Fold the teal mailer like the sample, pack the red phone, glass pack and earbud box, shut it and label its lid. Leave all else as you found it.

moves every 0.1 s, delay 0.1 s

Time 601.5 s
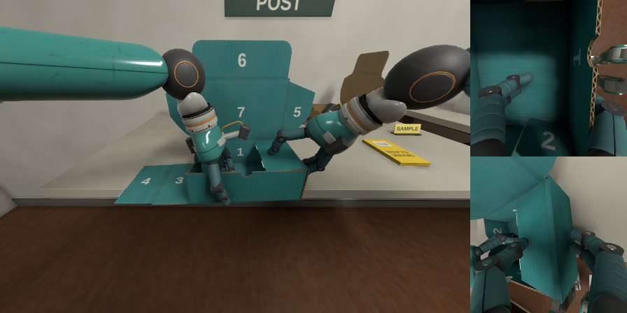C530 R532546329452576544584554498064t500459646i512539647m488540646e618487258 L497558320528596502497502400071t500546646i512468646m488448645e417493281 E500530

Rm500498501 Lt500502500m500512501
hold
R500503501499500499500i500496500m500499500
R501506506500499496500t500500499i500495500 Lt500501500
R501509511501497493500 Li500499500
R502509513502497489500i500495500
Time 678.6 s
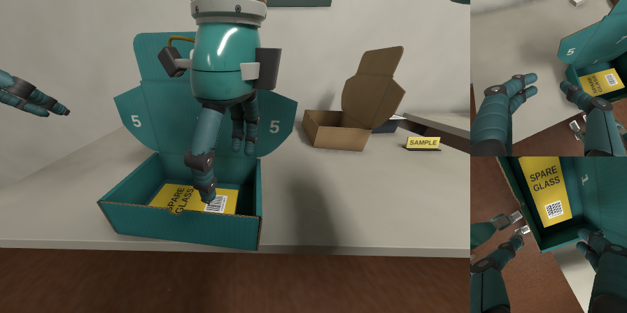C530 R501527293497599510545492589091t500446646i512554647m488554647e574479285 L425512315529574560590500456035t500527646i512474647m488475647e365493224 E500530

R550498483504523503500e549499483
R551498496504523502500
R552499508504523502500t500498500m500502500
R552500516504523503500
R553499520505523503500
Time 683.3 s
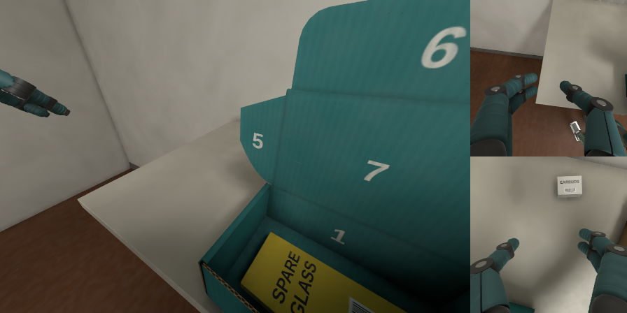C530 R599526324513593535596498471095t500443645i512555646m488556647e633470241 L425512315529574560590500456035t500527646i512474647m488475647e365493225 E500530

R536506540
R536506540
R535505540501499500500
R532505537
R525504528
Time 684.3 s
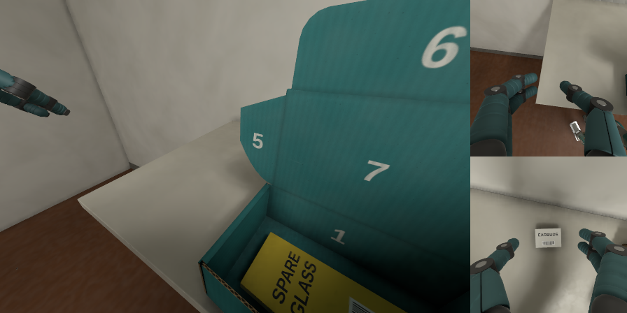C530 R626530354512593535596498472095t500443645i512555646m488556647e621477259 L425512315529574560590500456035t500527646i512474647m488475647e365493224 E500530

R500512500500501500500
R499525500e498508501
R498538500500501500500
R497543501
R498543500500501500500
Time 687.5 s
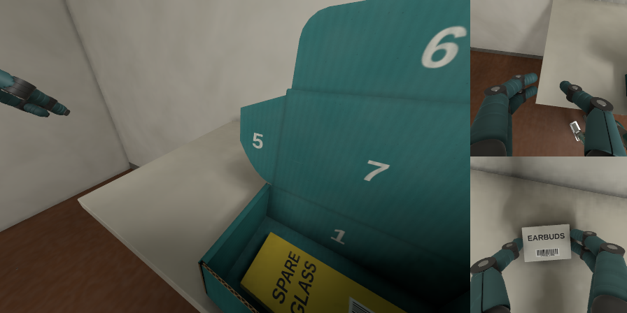C530 R625556354513593535595498470071t500453645i512541647m488542647e616489260 L425512315529574560590500456035t500527646i512474647m488475647e365493224 E500530

Rt500515499i500489499m500490499
Rt500515499i500488499m500488499
Ri500487499m500488499
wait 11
R500499500
R500498500
R500495500
R500490500
R500482500
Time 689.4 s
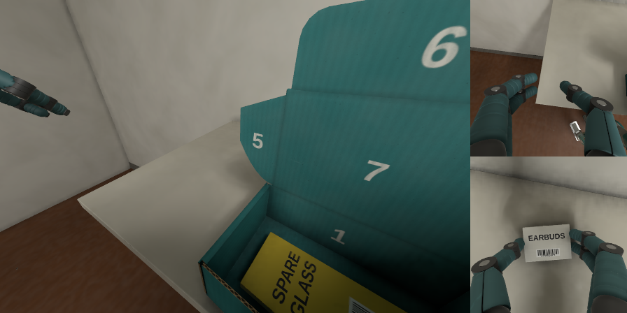C530 R625555354513593535595498470069t500454645i512540647m488541647e617488260 L425512315529574560590500456035t500527646i512474647m488475647e365493224 E500530

R499474499500499500500
R495469496500496500500
R490468492500491500500e514482490
R482471486500484500500
R475475480499478500500
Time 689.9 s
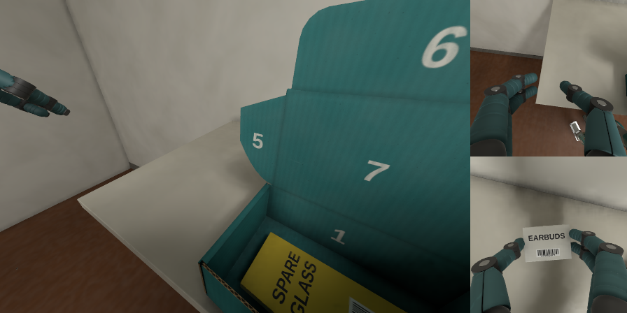C530 R623542352511593536597498476069t500454645i512540647m488541647e621481257 L425512315529574560590500456035t500527646i512474647m488475647e365493224 E500530

R471478477499474500500
R471479477500473500500
R470479477500474501500
R472481478499476501500
R479485484499481500500
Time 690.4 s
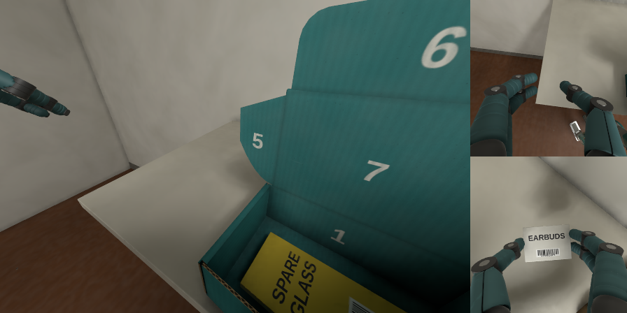C530 R607529341494593537598498522069t500454645i512540647m488541647e630475246 L425512315529574560590500456035t500527646i512474647m488475647e365493224 E500530

R486490489500487500500
R493495495500493501500
R498499499
hold
hold
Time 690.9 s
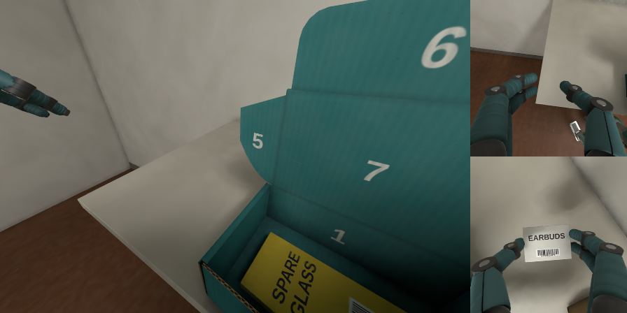C530 R601524335486593535591498542069t500454645i512540647m488541647e632472244 L425512315529574560590500456035t500527646i512474647m488475647e365493224 E500530

B499500499
B496503493
B489508482
B481514468
B474520456
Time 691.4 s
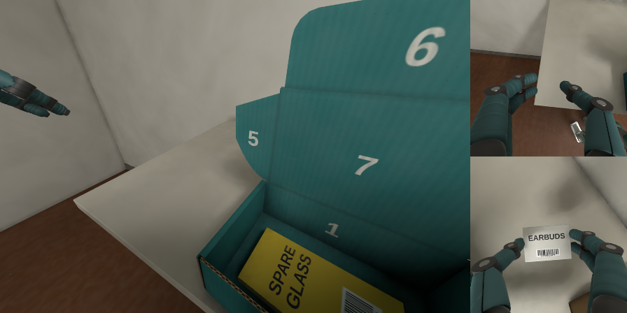C530 R600525336485593534591499542069t500454645i512540647m488541647e631472246 L425512315529575560590500456035t500527646i512474647m488475647e365492223 E500530

B468525446
B463529437
B460531431
B458533427
B457534425
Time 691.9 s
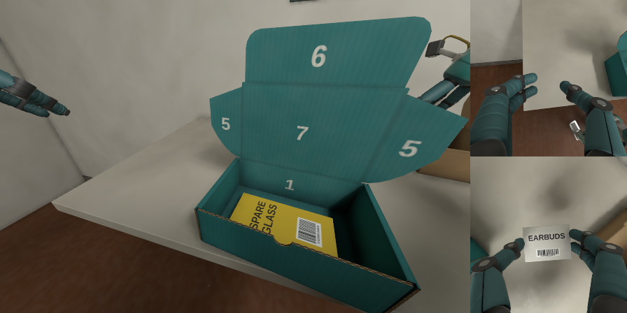C530 R601524336485593535591499542069t500454645i512540647m488541647e632472250 L425512315529575560590500456035t500527646i512474647m488475647e366493223 E500530

B458534426
B460533430
B463530436
B468525444
B474520454
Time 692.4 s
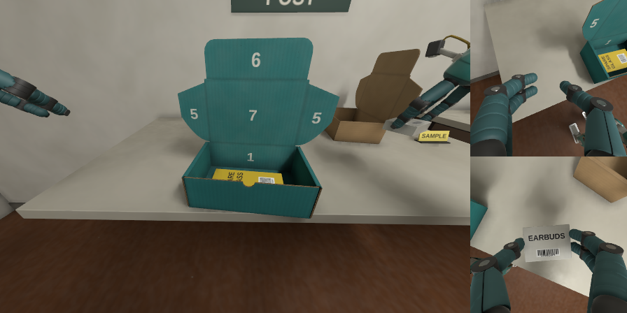C530 R601524336485593535591498542069t500454645i512540647m488541647e632473249 L425512315529574560590500456035t500527646i512474647m488475647e366493224 E500530

B480515465
B487509478
hold
hold
hold
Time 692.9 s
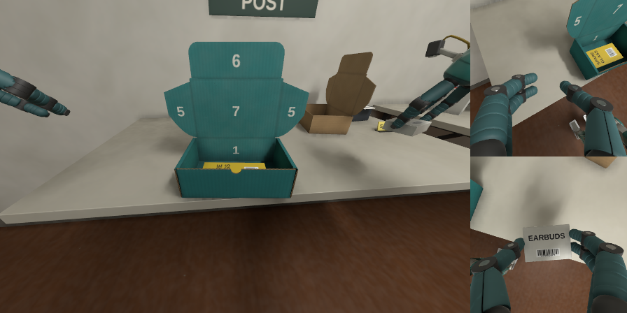C530 R601524336485593535591498542069t500454645i512540647m488541647e632473244 L425512315529574560590500456035t500527646i512474647m488475647e365493225 E500530

hold
hold
hold
hold
hold
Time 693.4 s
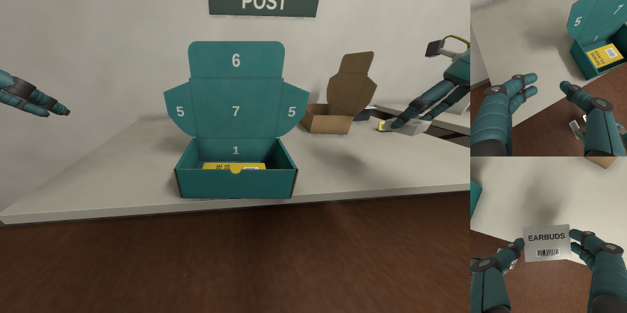C530 R601524336485593535591498542069t500454645i512540647m488541647e632472244 L425512315529574560590500456035t500527646i512474647m488475647e365493225 E500530

R492500499500497500500
R482499497500494500500
R468498496500490500500
R457499495500486500500
R450499494500484500500
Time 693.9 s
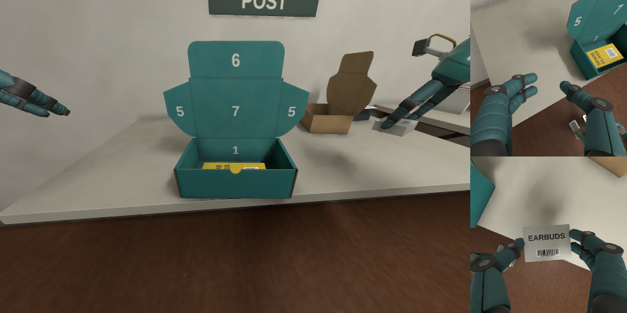C530 R590524334482593533585498552069t500454645i512540647m488541647e630473245 L425512315529574560590500456035t500527646i512474647m488475647e365493225 E500530

R448498494500483500500
R448498493500482500500
R448498493500483500500
R448499494499483500500e481505522
R448499494499483500500e479504523
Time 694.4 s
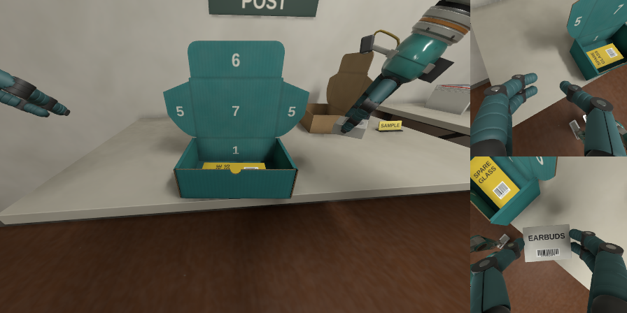C530 R562523331472593526564498577069t500454645i512540647m488541647e623478255 L425512315529574560590500456035t500527646i512474647m488475647e365493224 E500530

R448498494500483501500e477505523
R448499494500483501500
R448499496500483500500
R448502497500483500500
R449504500500483500500
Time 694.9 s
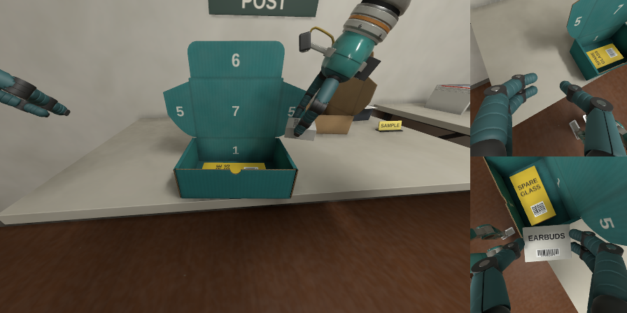C530 R533523328466593515536498593069t500454645i512540647m488541647e610481268 L425512315529574560590500456035t500527646i512474647m488475647e365493225 E500530

R449506501500483500500
R451505502500484501500
R454505502500485501500
R465504502501489500500
R477503501501493500500
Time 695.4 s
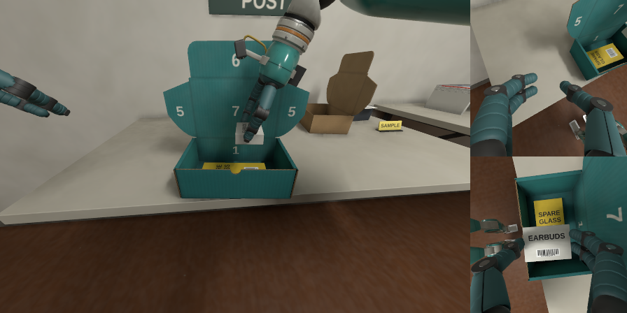C530 R506525329462593504507499600069t500454645i512540647m488541647e589483280 L425512315529575560590500456035t500527646i512474647m488475647e365493224 E500530

R489501500500496500500
hold
hold
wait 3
R501500501
hold
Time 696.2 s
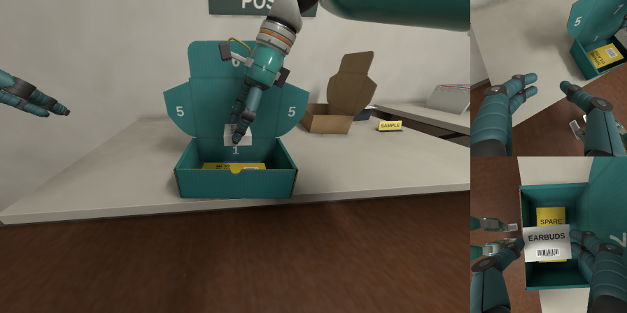C530 R502526329463593502502498600069t500454645i512540647m488541647e583483282 L425512315529574560590500456035t500527646i512474647m488475647e365493224 E500530

hold
hold
R500504506
R500510512500501500500
R500520511
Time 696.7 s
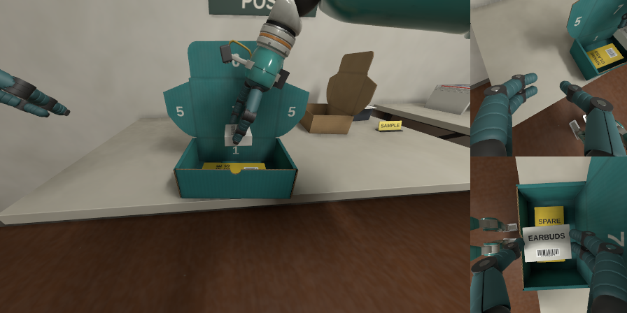C530 R503527331463593502502498600069t500454645i512540647m488541647e582484282 L425512315529574560590500456035t500527646i512474647m488475647e365493224 E500530

R500529506e497511498
R500535502e498514497
R500535501e498516496
R500532500e497515495
R500528500
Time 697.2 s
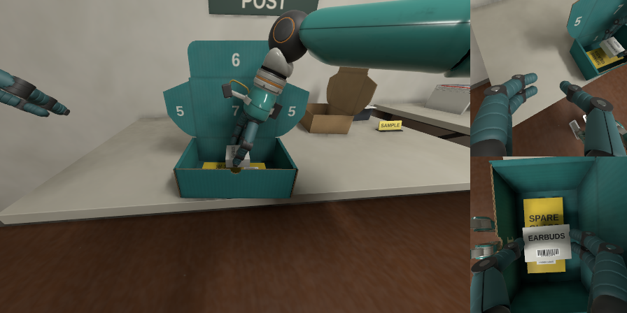C530 R503544333462593502503499600069t500454645i512540647m488541647e580490281 L425512315529574560590500456035t500527646i512474647m488475647e365492225 E500530

R501518500
R500510499
R500503500
hold
hold
R500503500
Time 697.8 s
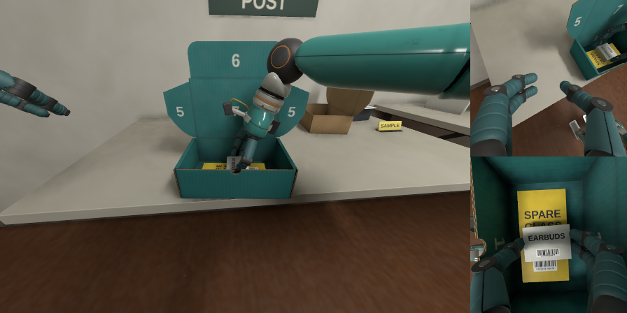C530 R503551333462593503503498600069t500454645i512540647m488541647e579494280 L425512315529574560590500456035t500527646i512474647m488475647e365493225 E500530

R500505500
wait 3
R500503500t500507500i500494500m500494500
R500502500t500501500i500500501m500500501
R500501500t500499500i500502500m500502500
R500500500t500498500i500503500m500503500
R500499500t500497500i500503499m500503499
Rt500492500i500510500m500509500
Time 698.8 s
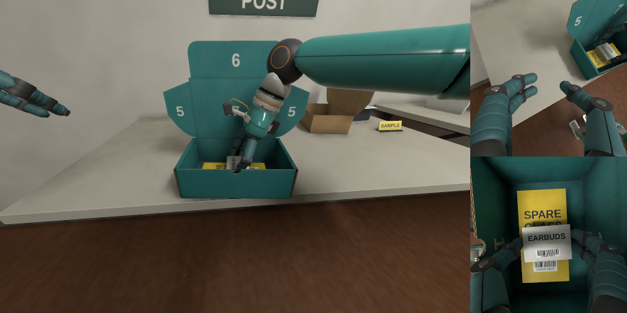C530 R503551333462593502503498600074t500452645i512543647m488543647e579494280 L425512315529574560590500456035t500527646i512474647m488475647e365493224 E500530

R500496500i500509500
R500492500t500497500
R500483500t500501500
R500472500
R500460499
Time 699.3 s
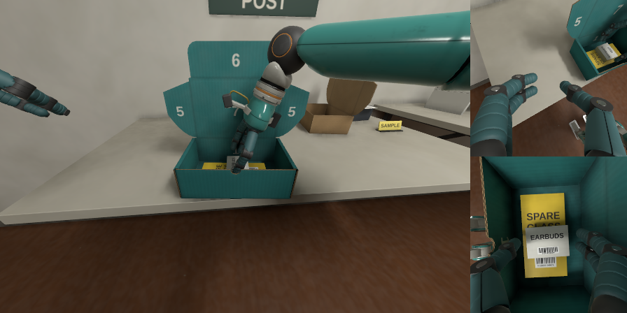C530 R503545333463593503503498600088t500446645i512552647m488551647e579492280 L425512315529574560590500456035t500527646i512474647m488475647e365493224 E500530

R500454497
R500456494
R500464491e507481503
R500480493
R500494498
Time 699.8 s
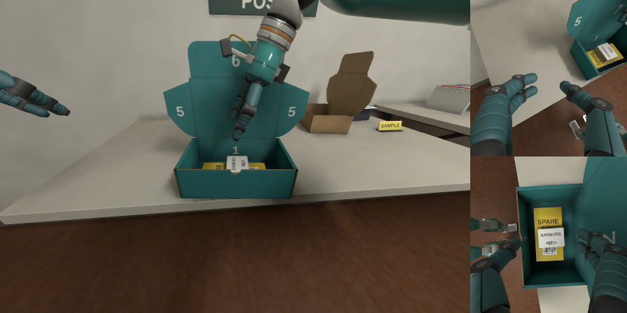C530 R503523330463593503503498600087t500447645i512552647m488551647e582482282 L425512315529574560590500456035t500527646i512474647m488475647e365493224 E500530

hold
hold
hold
hold
R507496499501501503500t500510500i500493500m500492500 L505497504501503499500t500501500
R516490498502501507500t500513500i500489500m500488500 L510493510503507497500
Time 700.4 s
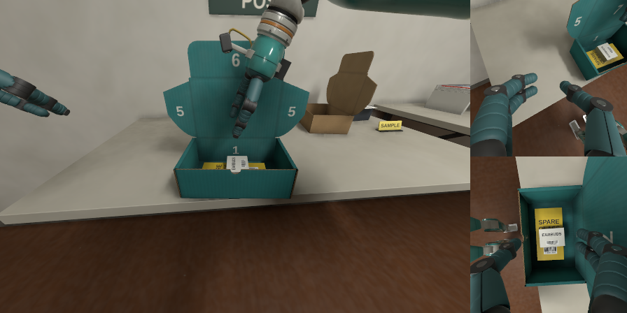C530 R503523330462593503503498600087t500447645i512552647m488551647e583481283 L425512315529574560590500456035t500527646i512474647m488475647e365493224 E500530

R529482498502502512500i500489500 L518488518506513495500
R538476497503503516500t500506500i500489500m500488500 L525484524507518494500
R543473496504504518500t500503500i500488500m500488500 L529481527508520493500
R545471496504504519500t500504500i500488500m500488500 L530480529509521492500
R544471498503504519500t500511500i500489500m500494500 L530480530509522491500
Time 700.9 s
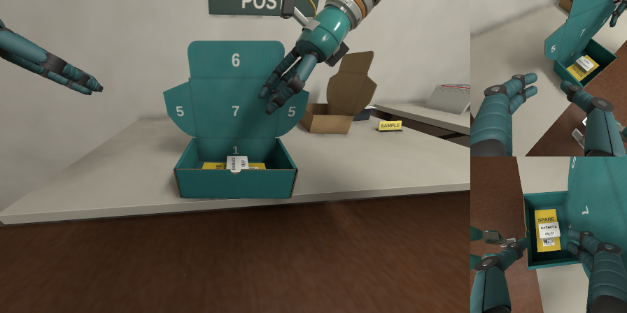C530 R521510329440579511510493599057t500460645i512535647m488534647e603484272 L438504327554563556573498432036t500527646i512474647m488475647e370496234 E500530

R541472502503503520500t500512500i500494500m500494500 L530480530510522491500
R533473513504503520500t500503499i500497499m500496499 L530480530510521492500
R525473525504504519500t500511497i500489497m500487497 L530480530509521493500
R516474534503504519500t500503499i500497499m500497499 L529481529509521493500
R510477538503504518500t500513497i500491498m500492498 L526483527509519493500
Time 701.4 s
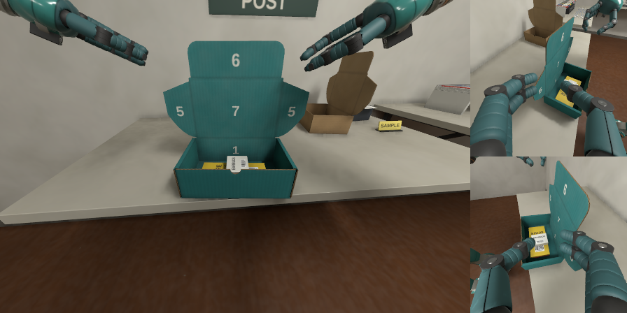C530 R539494336417551521520491598033t500473644i512523646m488523645e617489259 L455492343582544536540502408036t500527646i512474647m488475647e385500256 E500530

R506482531503503514500t500498501i500504501m500505501 L521487521507515494500
R503488520502502509500 L514491513504509496500
R501494509 L506495506502504498500
Rt500498501
R500500500
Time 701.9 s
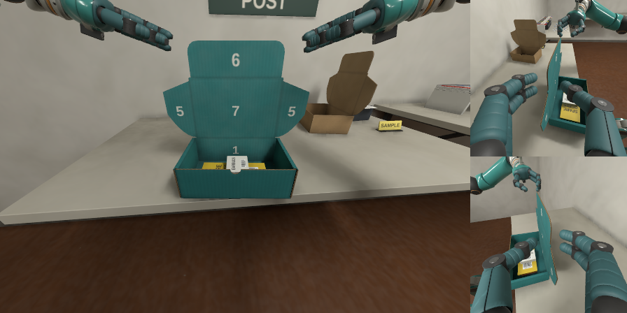C530 R541487347410534526525492597035t500473645i512525646m488526646e610492264 L464486350591534522521508403036t500527646i512474647m488475647e399497270 E500530

hold
hold
hold
R494502501t500504500i500496500m500496500 L506503501t500495500i500505500m500505500
R487505503501500500500e496500503 L512505503
R480508505t500504500i500496500 L519508504t500495500i500505500
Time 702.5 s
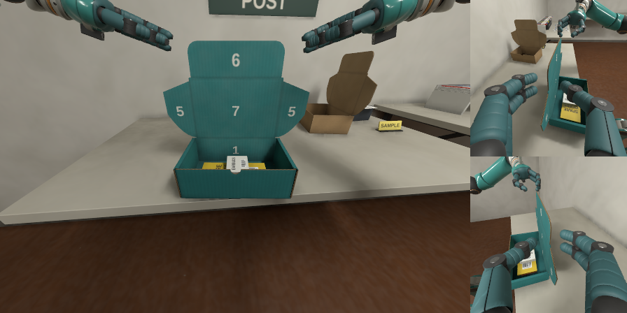C530 R540487348410535526525492597035t500474645i512525646m488526646e610492264 L465487350591534523521508403034t500527646i512475647m488475647e400497270 E500530

R477509505t500504500i500496500m500496500 L523509505501500501500t500495500i500505500m500505500
R475510505501500500500t500504500i500496500m500496500 L525511505t500495500i500505500m500505500
R475509506t500504500i500496500 L524510505501500500500t500495500i500505500m500505500
R479508505t500504500i500496500m500496500 L520509504t500495500i500505500m500505500
R485506504t500504500i500496500 L515506503501500500500t500495500i500505500m500505500
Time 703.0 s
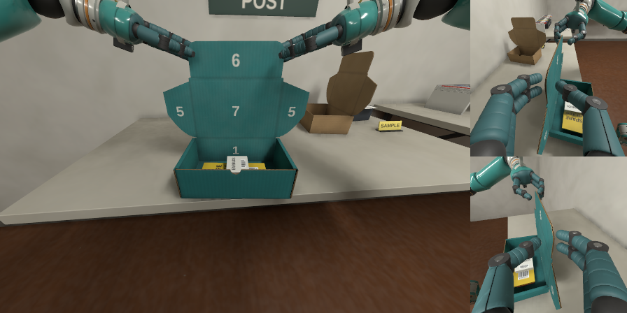C530 R528492351410534526524490596022t500480645i512519646m488520646e604494268 L477492353591534523521509403018t500519646i512483647m488483647e406499273 E500530

R492503502t500504500i500496500m500496500 L508503502t500495500i500505500m500505500
Rt500504500i500496500m500496500 Lt500495500i500505500m500505500
Rt500504500i500496500 Lt500495500i500505500m500505500
Rt500504500i500496500m500496500 Lt500495500i500505500m500505500
Rt500504500i500496500m500496500 Lt500495500i500506500m500505500
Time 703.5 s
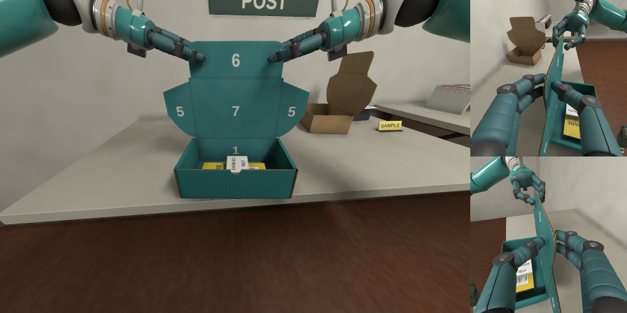C530 R524494352410534526525490596011t500486645i512514646m488515646e602495269 L481494354591534523521510403005t500511646i512490647m488490647e409500274 E500530

Rt500504500i500496500 Lt500498499i500503499
Rt500504500i500501500m500496500 Lt500488494i500510496m500509496
R500500499502499499500t500504501i500501500m500496501 L501500499502500500500t500478487i500517491m500516491
R500500498506499499500t500504501 L501500498505500501500t500472482i500521488m500520488
R500501495513499498500t500505497i500494498m500496498 L500501495513500502500
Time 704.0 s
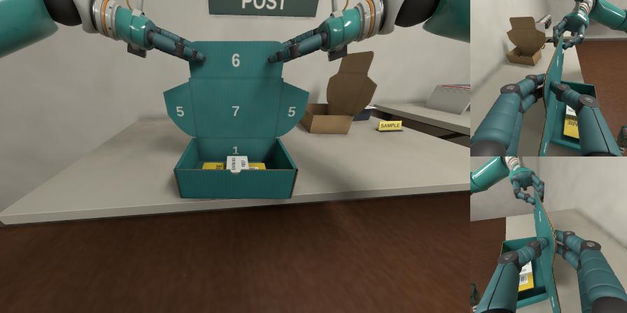C530 R524494352410534526524489596002t500492645i512512647m488510647e602495269 L481494353591534523521511403000t500508645i512493647m488494646e408500273 E500530

R500501492521499496500t500515491i500485494m500488493 L500502492521501504500i500522488m500520489
R500503490526499494500t500524483i500478489m500480488 L500504489526501505500t500474484
R500504489529499493500t500524484i500478489m500480489 L500506489529501507500
R500506489530500492500i500477489m500481490 L500508490531501508500
R500508490530500491500e512514481 L500510491531500509500
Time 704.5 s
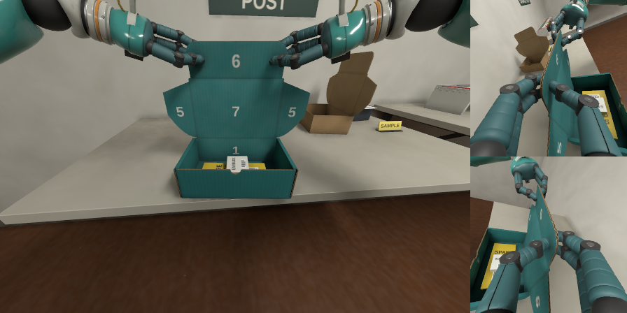C530 R524495348412529537520451585000t500495644i512511646m488507645e606502262 L481494349589529534517549414000t500507644i512492647m488495646e405509266 E500530

R500510491530501489500e511513482 L500512492530499511500
R500512492530502487500 L500514493530498512500i500524487m500519490
R501513493530502486500 L500516494531497513500
R501514494529503486500 L500516495530496514500
R500515495529503485500 L500517497529496516500
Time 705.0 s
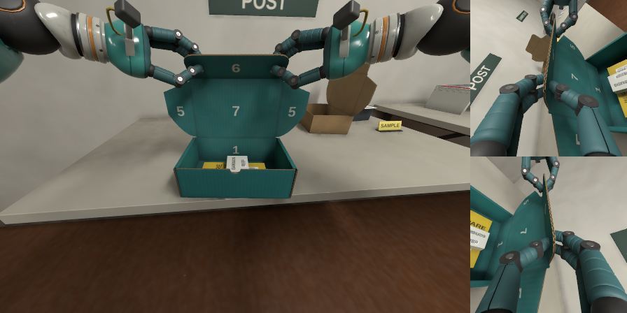C530 R523499343418521554506410544000t500495644i512510646m488508646e611510252 L481499344584520551506590456000t500507644i512493646m488494646e402519256 E500530

R500516497528503483500 L500517499529497517500i500522489m500521488
R501516500527501482500 L500517501527499518500
R501515502525499481500i500480491m500480489 L500516503526500519500
R501514504524498480500 L500515505525502520500
R501514506523497479500 L500514506524503521500
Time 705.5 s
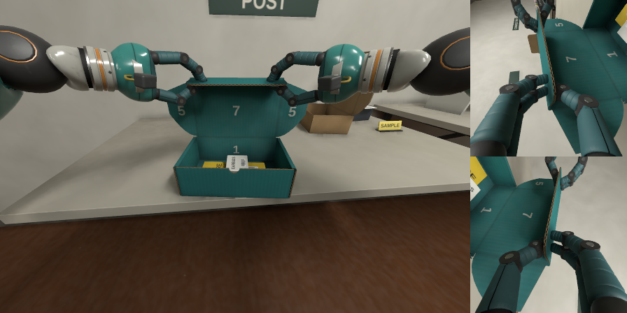C530 R523506342424513564477403493000t500494644i512509645m488508646e613514246 L481506343578513561478597507000t500508645i512494645m488494646e400524248 E500530

R501512506521497481500 L500512507522503519500
R501511506518497483500t500526483m500482491 L500511507519503517500m500519489
R501510505511498488500 L500509505512502513500
R501508504505499493500 L499507504505500508500t500470482m500518491
R501507502501500495500
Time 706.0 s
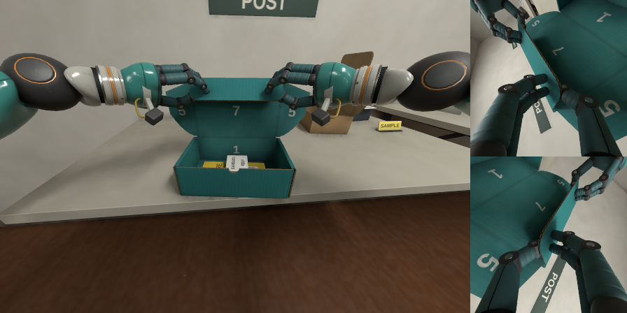C530 R523510344425511565453422459000t500492645i512511646m488507645e615509249 L481510346578511562455578543000t500510646i512491646m488495645e397522249 E500530

hold
hold
Rt500525485i500479491m500485493 Lt500473484i500523490m500516492
Rt500512494i500490496m500493497 Lt500487494i500511496m500508497
Rt500499500i500501500m500501500 Lt500501500i500499500m500499500
Rt500498500i500502500m500502500 Lt500502500i500498500m500498500
